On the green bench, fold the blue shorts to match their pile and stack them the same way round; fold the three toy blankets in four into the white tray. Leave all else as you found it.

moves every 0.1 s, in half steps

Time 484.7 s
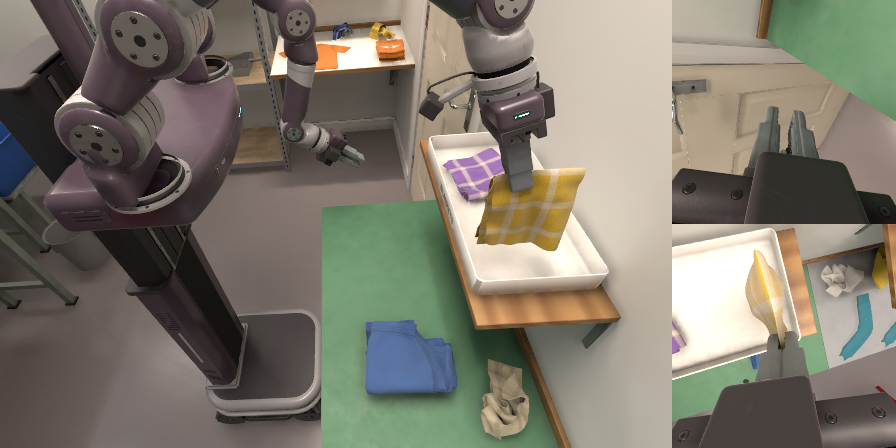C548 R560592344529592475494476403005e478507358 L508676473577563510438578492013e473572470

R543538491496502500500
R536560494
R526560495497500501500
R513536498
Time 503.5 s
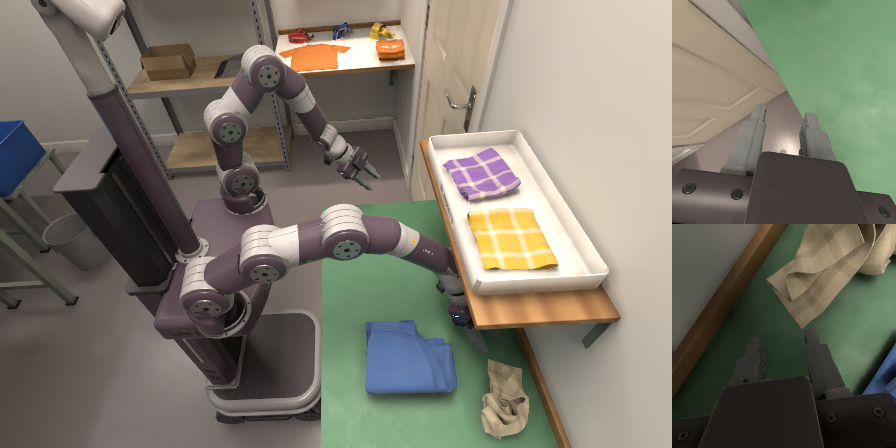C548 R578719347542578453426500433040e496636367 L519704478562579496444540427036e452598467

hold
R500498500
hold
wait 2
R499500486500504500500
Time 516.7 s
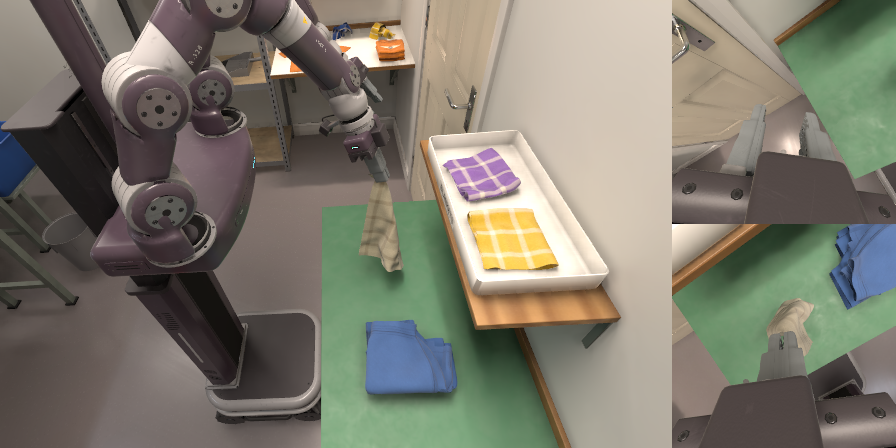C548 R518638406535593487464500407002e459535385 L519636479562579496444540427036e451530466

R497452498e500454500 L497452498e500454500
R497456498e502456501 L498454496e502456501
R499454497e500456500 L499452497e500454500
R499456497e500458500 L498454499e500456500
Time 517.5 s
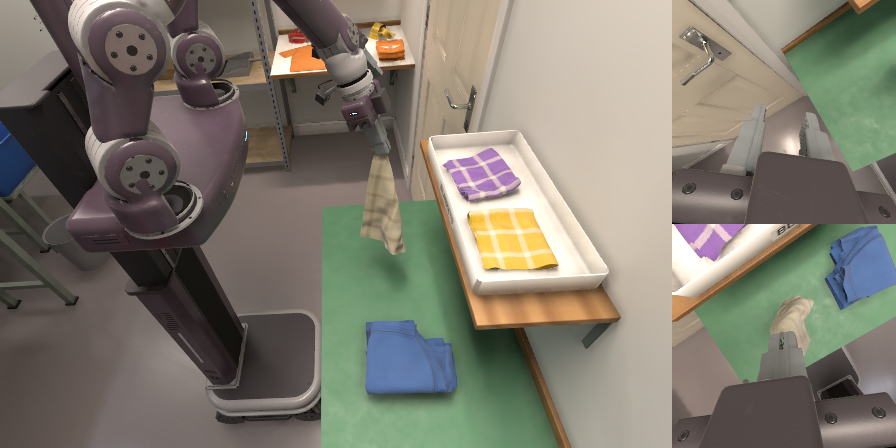C548 R518618406535593487464500407002e459516385 L519617479562579496444540427036e451512466

R498452499e500454500 L499452497e500454500
R499454497e502456501 L498454496e500456500
R498460496e503458502 L497460498e502458501
R497466498e505462503 L497464498e505464503
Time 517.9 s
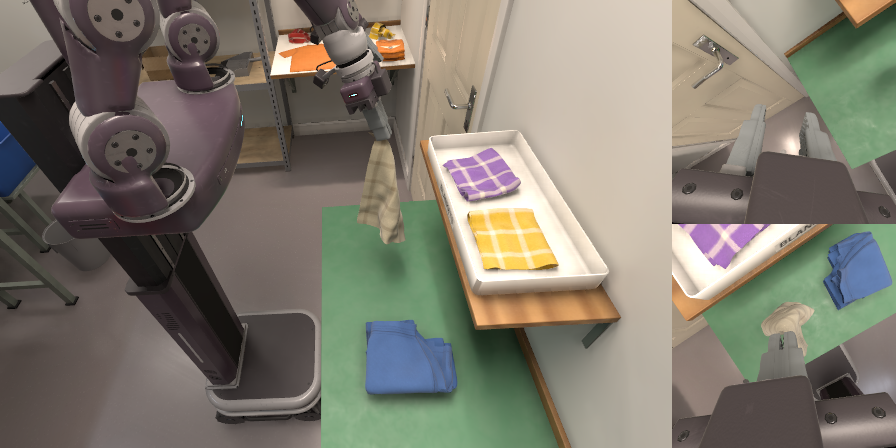C548 R518610406535593487464500407002e459507385 L519608479562579496444540427036e452503466

R497472498e502470504 L497472498e505470503
R497478498e502480501 L497478498e502478501
R497486498e500488500 L497486498
hold
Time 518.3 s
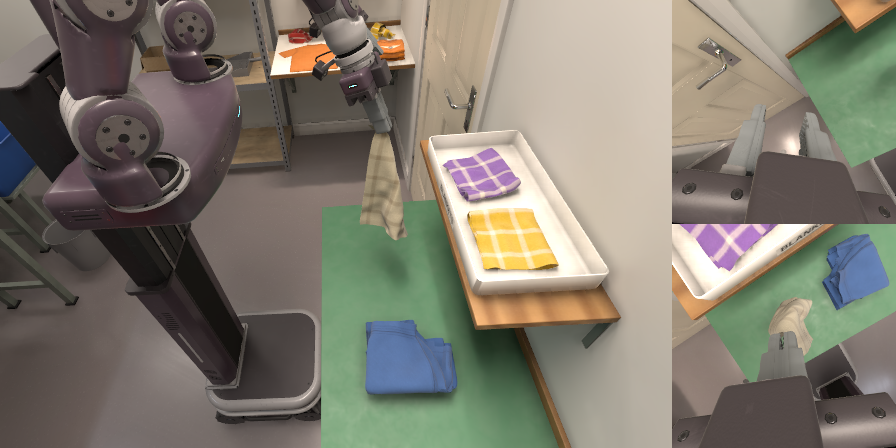C548 R518606406535593487464500407002e460502386 L519605479561579496444540427036e452498467

hold
hold
hold
hold
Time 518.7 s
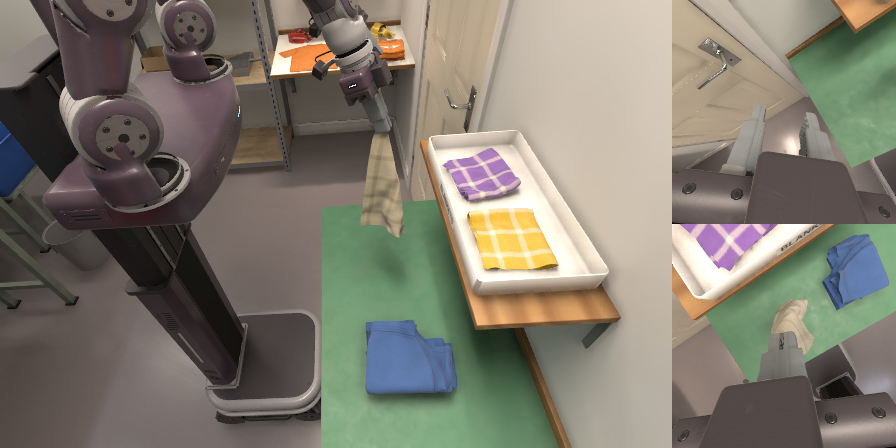C548 R518606406535593487464500407002e459502386 L519605479562579496444540427036e452498467

hold
hold
hold
hold
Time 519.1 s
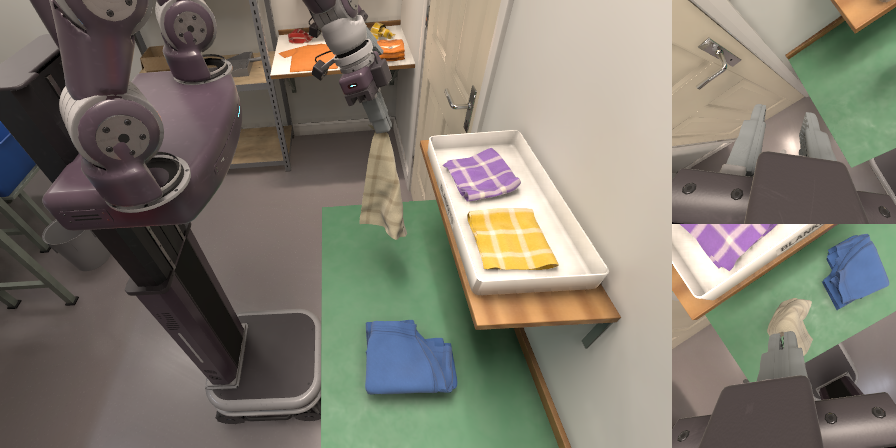C548 R518606406535593487464500407002e459502386 L519605479562579496444540427036e452498467

hold
hold
hold
hold
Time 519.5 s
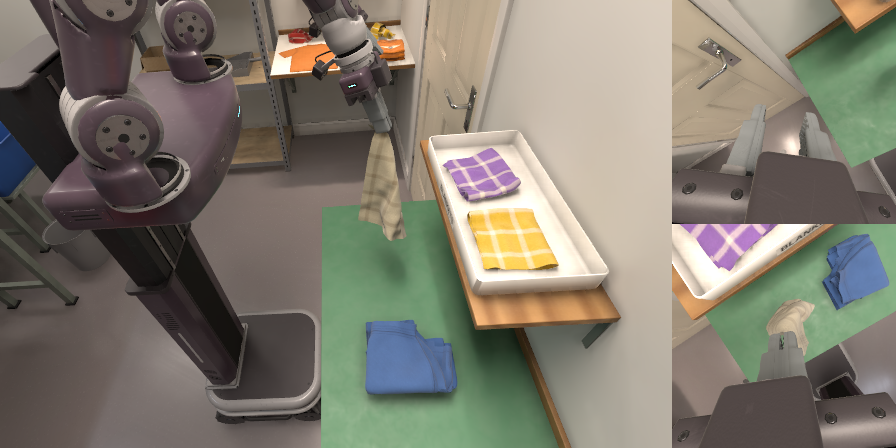C548 R518606406535593487464500407002e459502386 L519604479562579496444540427036e452498467

hold
hold
hold
hold
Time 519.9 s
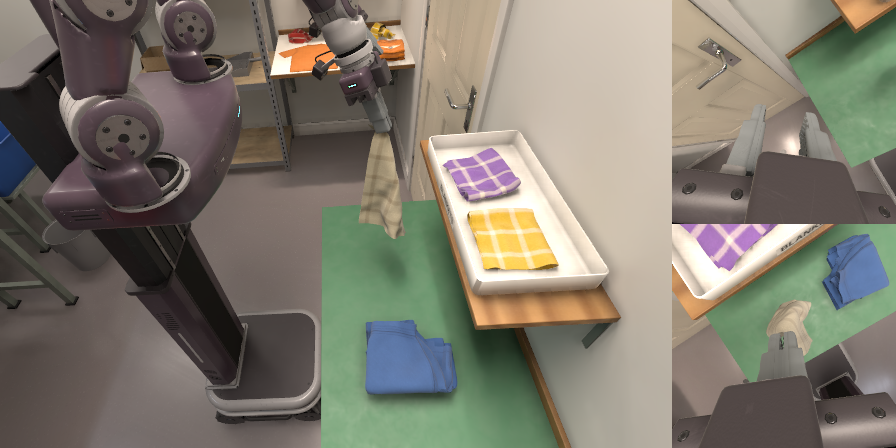C548 R518606406535593487464500407002e459502386 L519604479562579496444540427036e452498467

hold
hold
hold
hold
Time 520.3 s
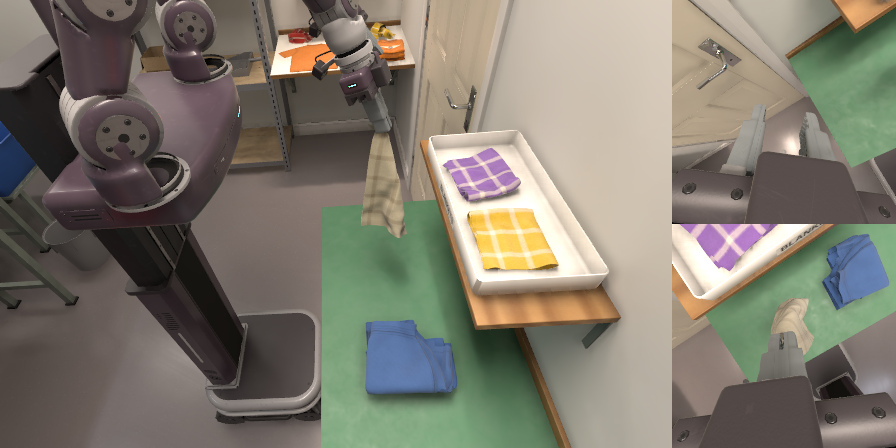C548 R518606406535593487464500407002e459502386 L519604479562579496444540427036e452498467

hold
hold
hold
hold
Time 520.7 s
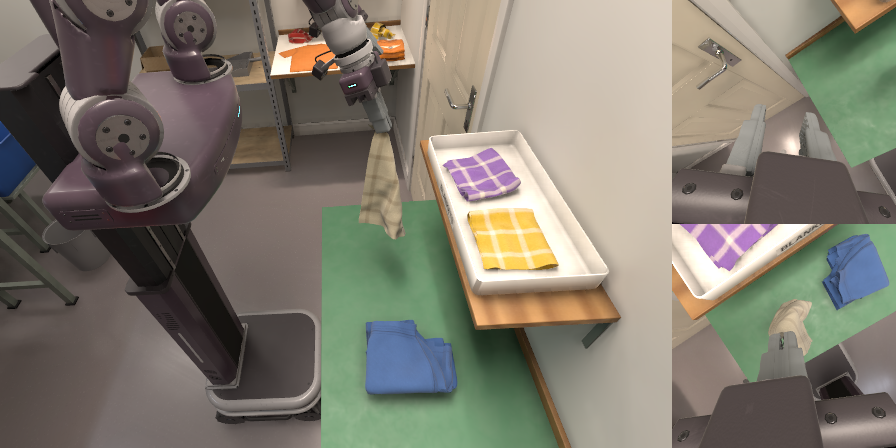C548 R518606406535593487464500407002e459502386 L519604479562579496444540427036e452498467

hold
hold
hold
hold
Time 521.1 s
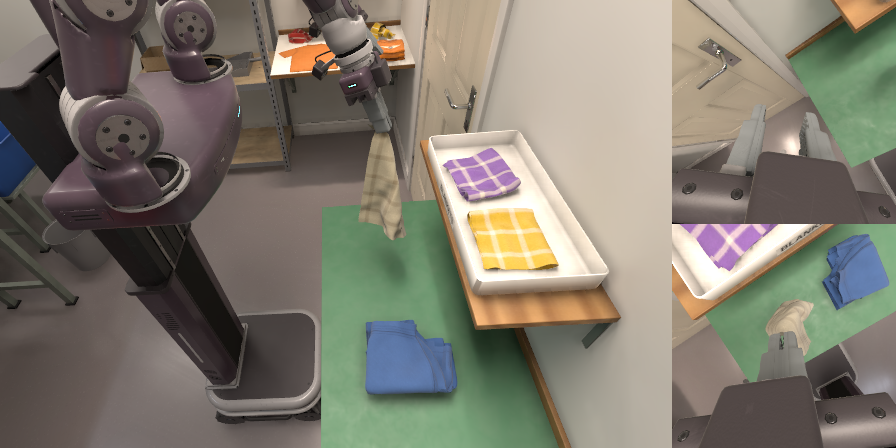C548 R518606406535593487464500407002e459502386 L519604479562579496444540427036e452498467

hold
hold
hold
hold
hold
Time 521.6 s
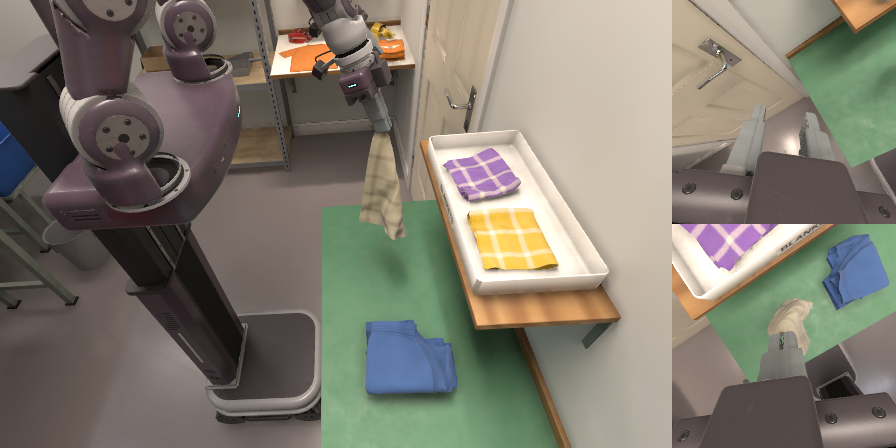C548 R518606406535593487464500407002e459502386 L519604479562579496444540427036e452498467

hold
hold
hold
hold
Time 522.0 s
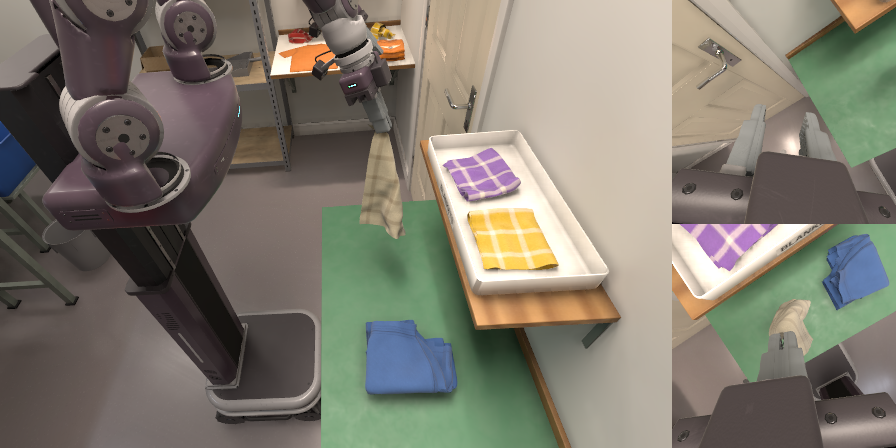C548 R518606406535593487464500407002e459502386 L519604479562579496444540427036e452498467

hold
hold
hold
R500498493500506500500 L477522484493502496500
R500498488500514500500 L456546469485502491500
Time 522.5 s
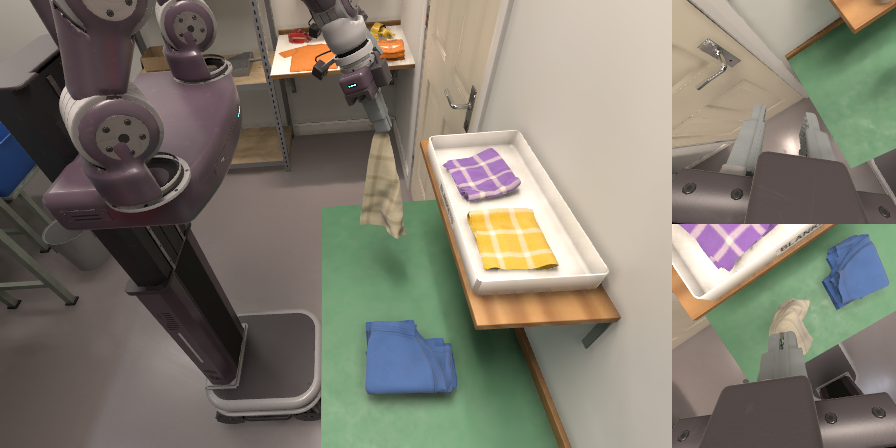C548 R518606406535593486463500407002e460502386 L518606478562578494444539427036e452499467

R500498488500516500500 L446558461481502489500
R500496488500516500500 L449556460481504489500
R500496488500516500500 L453554458481504489500
R501498487500518500500 L455554455479504488500
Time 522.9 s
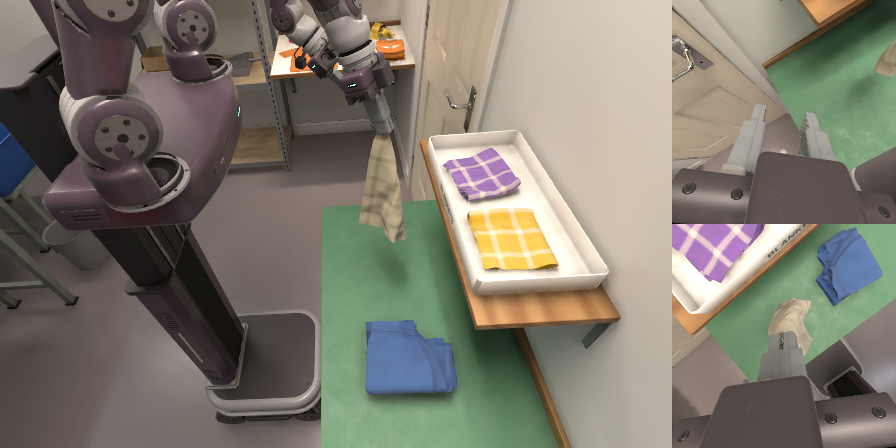C548 R519606404533593482452500412002e460503386 L507618470568571482445533423036e457509473

R501500487500516500500 L459552452482504487500
R501498487500516500500 L461552451482504487500
R501498487501516498500 L465548449481502489500
R499498486501516498500 L470546449481502489500
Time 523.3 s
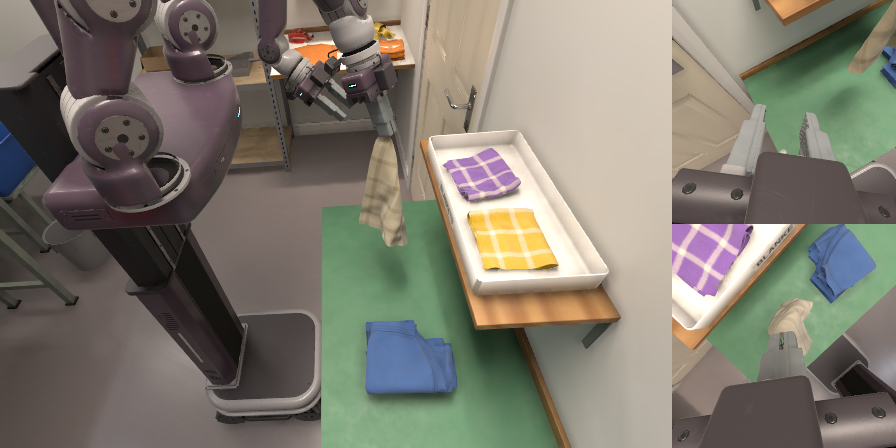C548 R520606402531593479442500418002e461503386 L500629460574562472447527420036e463524480

R498498487498516499500 L475544448481504489500
R498498487500516500500 L479542446479504488500
R501498487500518500500 L487540443479504488500
R501496487500518500500 L492540442480504490500
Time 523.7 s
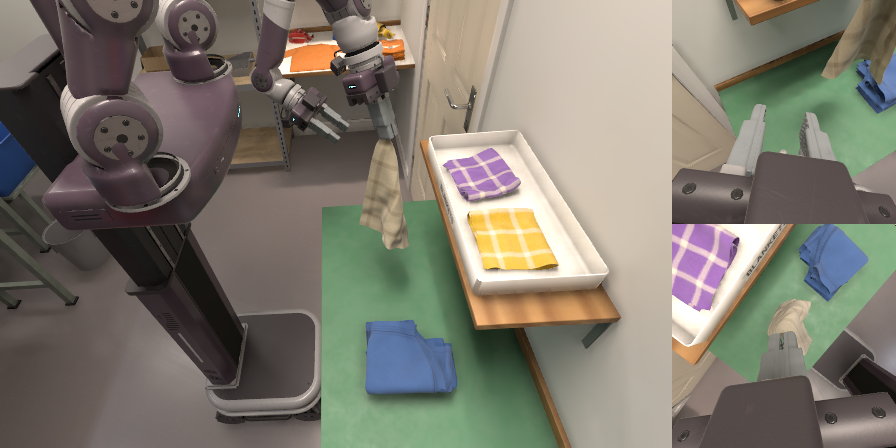C548 R520606399528593475433500426002e463504386 L496638449578550462447520418036e469543482

R501498487500518500500 L496538440478506494500
R499498486500518500500 L497536438475506495500
R499498486500518500500 L498534433474506496500
R499498486500518500500 L499534432474506496500
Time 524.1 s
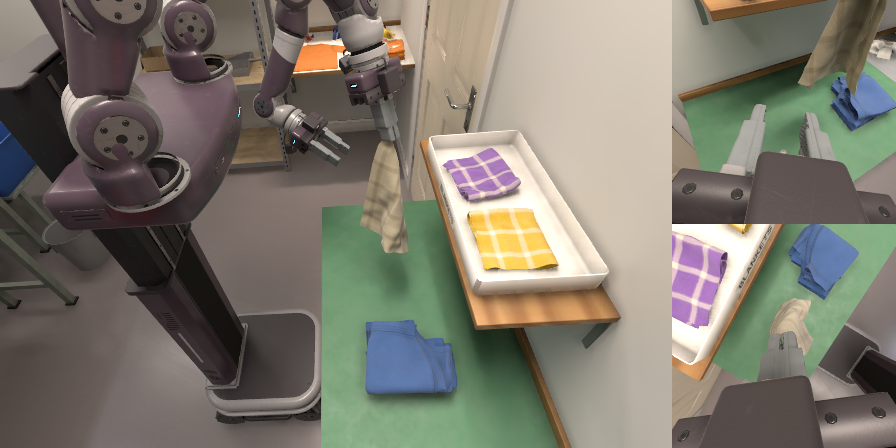C548 R521606397524593471424500435002e464505386 L496646437578540452445508417036e474559475

R499498486500518500500 L502532429473506498500
R500498484500518500500 L503530428473506498500
R501498487500518500500 L505530424476506497500
R499498486500518500500 L506528422476506497500
